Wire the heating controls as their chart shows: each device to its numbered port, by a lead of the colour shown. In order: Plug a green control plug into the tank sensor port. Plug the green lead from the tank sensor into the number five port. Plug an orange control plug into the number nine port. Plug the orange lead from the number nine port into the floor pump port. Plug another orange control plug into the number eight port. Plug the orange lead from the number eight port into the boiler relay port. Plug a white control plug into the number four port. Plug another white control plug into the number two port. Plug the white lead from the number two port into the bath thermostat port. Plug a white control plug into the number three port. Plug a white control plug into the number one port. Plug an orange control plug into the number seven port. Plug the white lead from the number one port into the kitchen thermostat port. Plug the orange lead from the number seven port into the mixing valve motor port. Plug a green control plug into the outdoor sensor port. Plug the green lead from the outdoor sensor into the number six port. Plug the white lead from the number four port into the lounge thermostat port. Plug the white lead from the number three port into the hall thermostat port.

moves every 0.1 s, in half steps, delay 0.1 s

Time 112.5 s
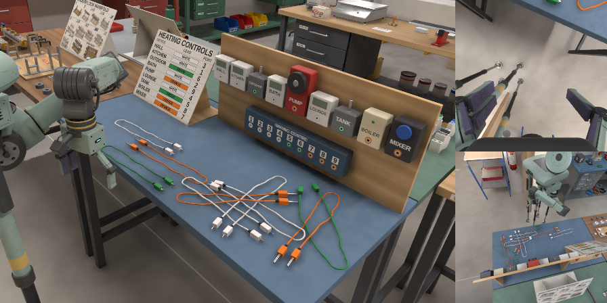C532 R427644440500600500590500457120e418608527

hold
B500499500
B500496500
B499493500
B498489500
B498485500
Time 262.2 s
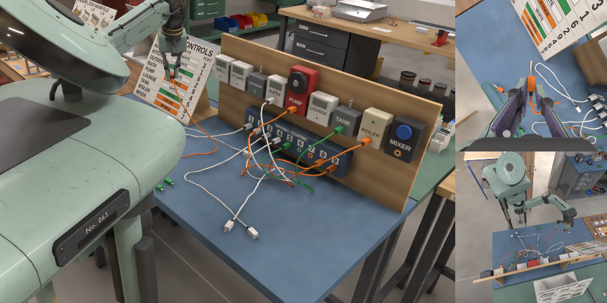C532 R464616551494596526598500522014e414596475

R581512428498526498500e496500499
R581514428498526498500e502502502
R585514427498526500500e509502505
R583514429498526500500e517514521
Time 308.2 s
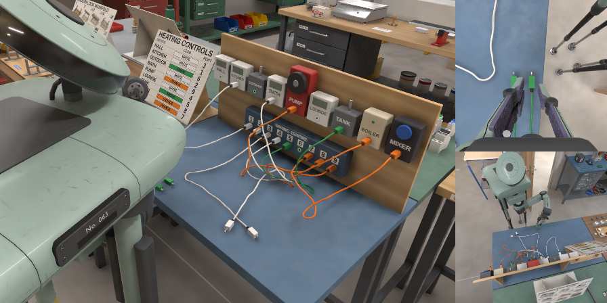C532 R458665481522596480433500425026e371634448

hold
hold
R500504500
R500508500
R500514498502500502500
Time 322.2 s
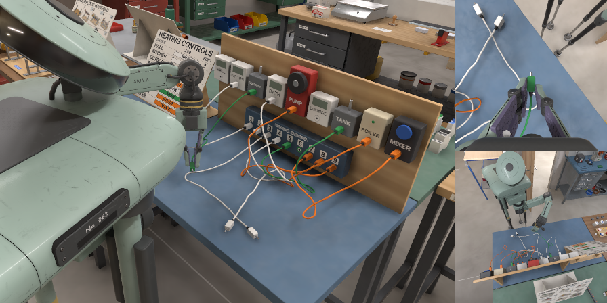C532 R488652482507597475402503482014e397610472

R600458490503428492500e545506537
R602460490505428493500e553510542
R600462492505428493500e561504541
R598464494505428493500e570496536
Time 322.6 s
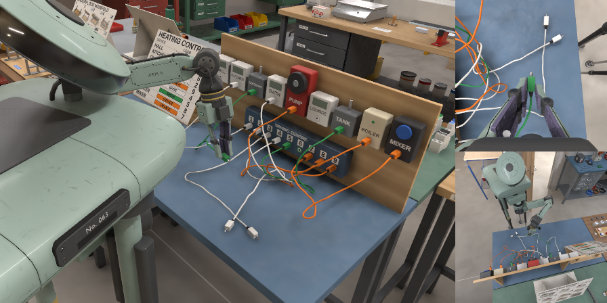C532 R509643480522596486424508435014e407609479

R602464496507428493500e584488534
R600468504507428495500e597486532
R600484522507428495500e605494531
R595502542508428497500e605502527
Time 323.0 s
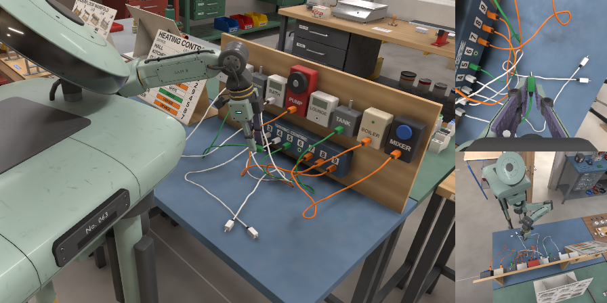C532 R530635480528596504468513406014e425607487

R589516555508428499500e604506521
R584526560508428499500e599502512
R574538563510428499500
R560546561510428501500e583500499
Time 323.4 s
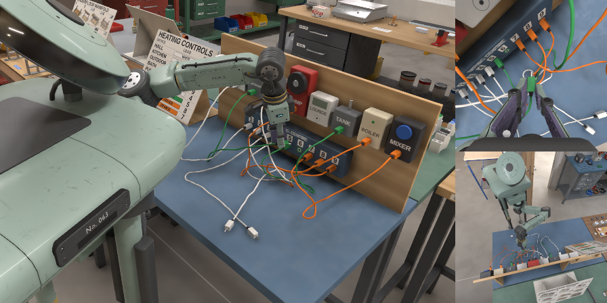C532 R549639491522595521519517403014e448607491

R547554557510428501500e583518501
R534558547508436503500
R523552538506452503500
R513538526504474503500
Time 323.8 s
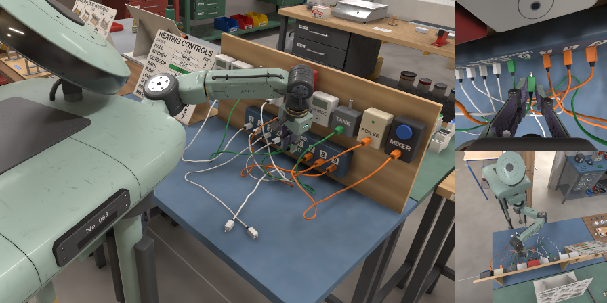C532 R559650502506594533562523425014e465609491

R507530519502488500500
R504524513
R503516508
R501512506
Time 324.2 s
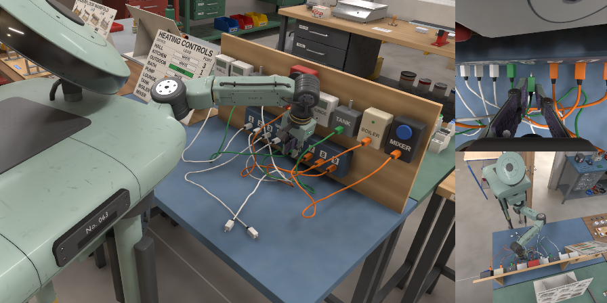C532 R560656506502594535568524431014e470612491

hold
R500504502
hold
hold
hold
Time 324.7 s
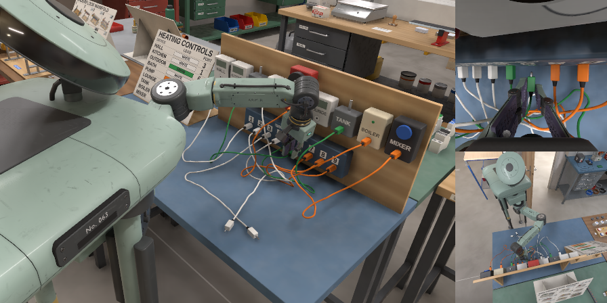C532 R560658506502594535568524431014e470613492

R504500503
R505500505500498500500
R507500507
R509500507
R511500510
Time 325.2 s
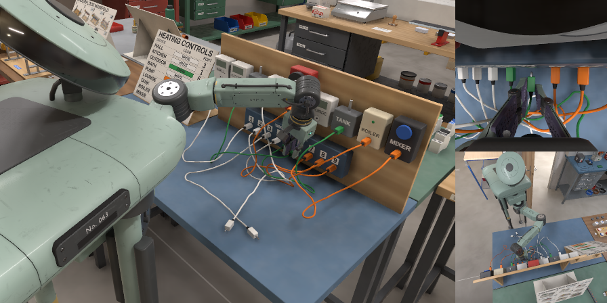C532 R561657507502594535569524431014e471613492

R512500512
R514500514
R514502514502498500500
R512502514
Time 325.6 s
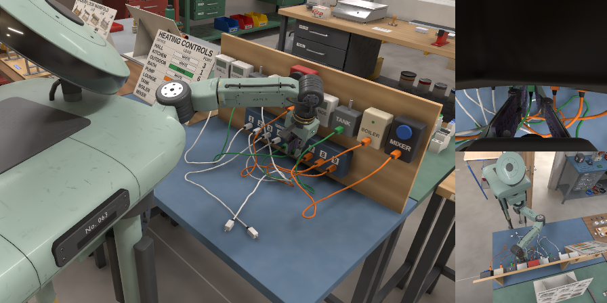C532 R564657509501594534568524431014e473614491

R512502512502500498500
R507502507e498494498
R503502505
R500502502
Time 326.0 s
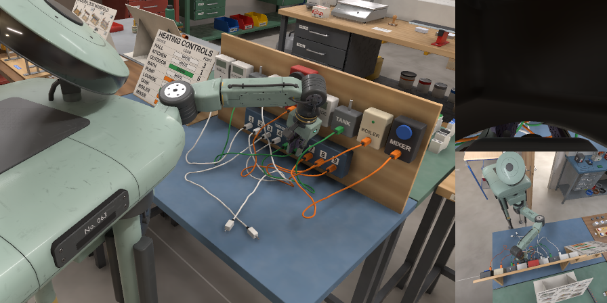C532 R565657510500594534569525432014e475613490

R496502499
hold
hold
R498500498500500500514
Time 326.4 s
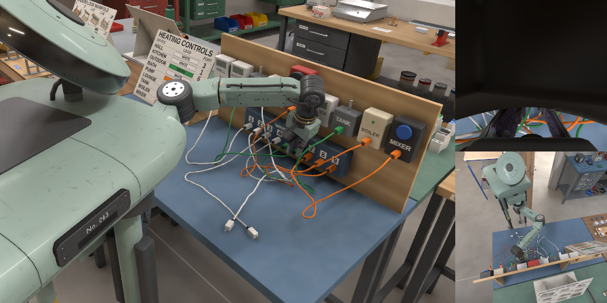C532 R564657510502594535569524432014e474613491

R498500498500500500507
hold
hold
hold
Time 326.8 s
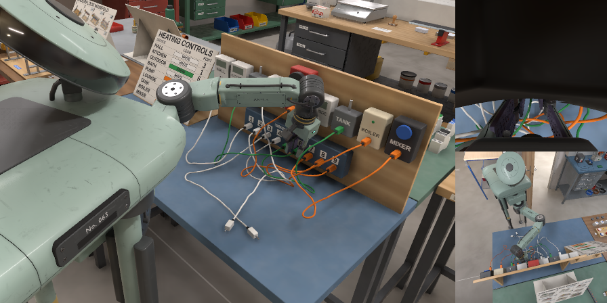C532 R564657510502594535569524432021e473613491

R498498500
R497490495
R490472482
R482454469
R472438458
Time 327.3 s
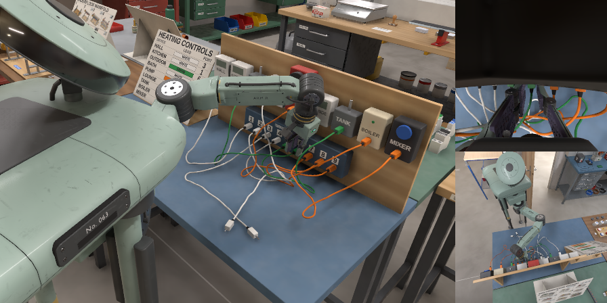C532 R563655508502594535569524432021e473612490

R466430451500502502500e478458487
R462428442498514502500e465460489
R458434442496528499500e452472495
R457454444494548497500e439494506
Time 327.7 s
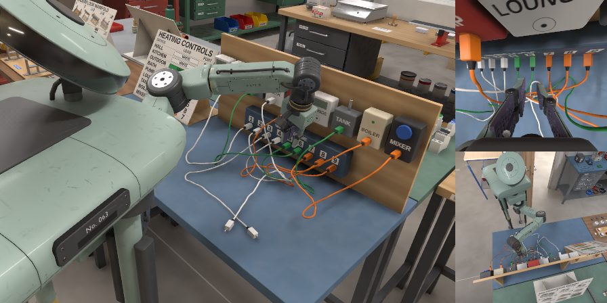C532 R556641498503594535566524429021e467604488

R457476444494564499505
R457492444494572499500
R459502446492572499500
R459508446492572501500e453552522
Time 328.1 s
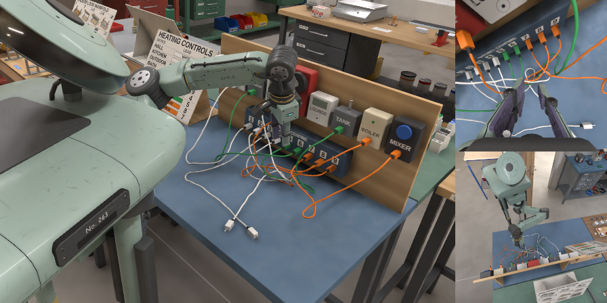C532 R547634485519594528531521407026e454606491

R459512444492574503500e457548516
R458512442492576503500e454532508
R457512444492574503500e461532507
R455516443493572505500e467528505
